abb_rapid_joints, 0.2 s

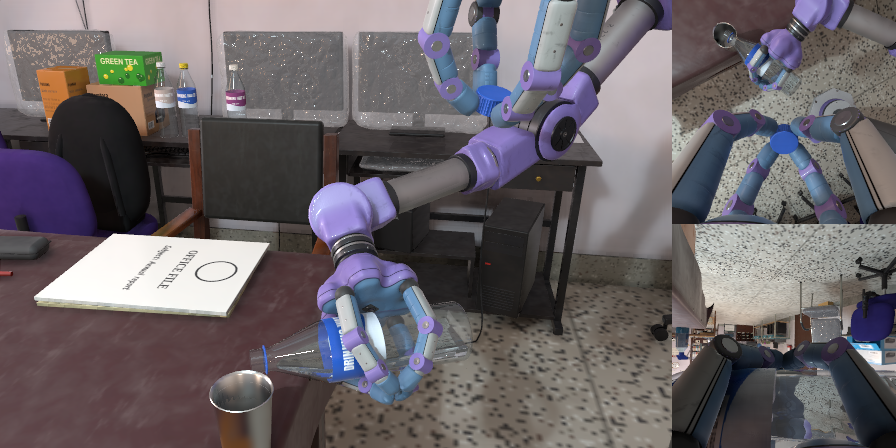R joints 44 4 40 -138 85 21, 795 -81 875, 31 84 -45, -57 54 62, 8, tips 0 -13 170, 10 -1 168, -1 15 167, -12 1 167. L joints 91 -16 20 73 -142 140, 746 -22 1209, -8 -26 -96, -45 -85 27, 27, tips 0 24 177, 23 0 177, -1 -22 177, -23 -1 177. Camera 1147 317 1307, -52 -76 -39, -82 57 -1
T_ROB_R: MoveAbsJ [43.6,3.9,40.1,-137.6,85.0,20.8], vmax, fine, tool0;
T_ROB_R: g_MoveTo 8.2;
T_ROB_R: Set_thumb [0.0,-12.9,170.0];
T_ROB_R: Set_index [9.9,-1.4,168.5];
T_ROB_R: Set_middle [-1.2,14.9,167.0];
T_ROB_R: Set_ring [-11.6,1.1,166.7];
T_ROB_L: MoveAbsJ [91.0,-16.1,19.6,72.5,-141.9,140.2], vmax, fine, tool0;
T_ROB_L: g_MoveTo 27.1;
T_ROB_L: Set_thumb [0.0,24.4,176.7];
T_ROB_L: Set_index [23.4,-0.4,176.6];
T_ROB_L: Set_middle [-1.1,-22.3,177.1];
T_ROB_L: Set_ring [-22.8,-0.9,176.6];

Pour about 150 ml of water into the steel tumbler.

T_ROB_R: MoveAbsJ [44.7,4.0,39.5,-139.3,87.4,23.6], vmax, fine, tool0;
T_ROB_R: g_MoveTo 0.0;
T_ROB_R: Set_thumb [0.0,-3.1,165.0];
T_ROB_R: Set_index [-6.9,0.5,158.5];
T_ROB_R: Set_middle [0.0,2.8,161.8];
T_ROB_R: Set_ring [-0.5,0.0,161.6];
T_ROB_L: MoveAbsJ [91.0,-16.1,19.7,72.6,-141.9,140.2], vmax, fine, tool0;
T_ROB_L: g_MoveTo 12.5;
T_ROB_L: Set_thumb [0.0,15.7,172.7];
T_ROB_L: Set_index [8.4,-2.4,168.6];
T_ROB_L: Set_middle [0.9,-7.4,169.1];
T_ROB_L: Set_ring [-10.0,-1.5,169.8];
